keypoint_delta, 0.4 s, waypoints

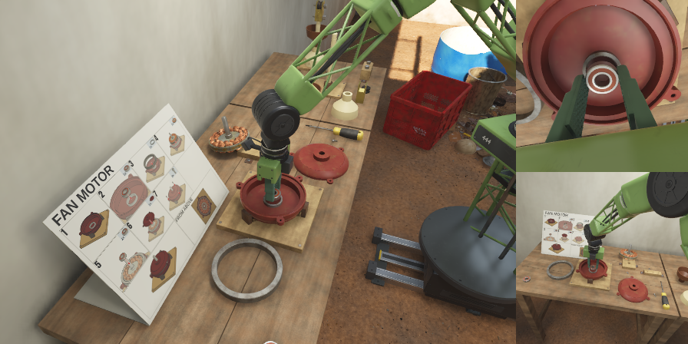R 37 667 692, 0 100 0, 37 0 93, 38. Base. Camera 728, 0 65 76, 100 0 0

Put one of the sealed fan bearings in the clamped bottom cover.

R500515500503501508496501491 B500500500
